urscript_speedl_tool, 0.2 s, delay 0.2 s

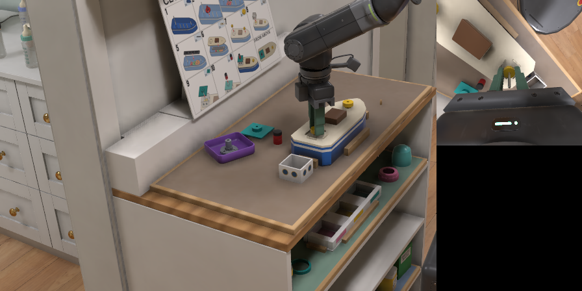R 167 764 1497, 0 100 0, 23 0 -97, 23. Base. Camera 857, -4 47 88, 100 8 0

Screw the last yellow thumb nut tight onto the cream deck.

speedl(in_tool([0.000, 0.000, 0.000, 0.01, -0.01, 0.50]), a=5)
rq_move(176)
set_base([0.000, 0.000, 0.00])
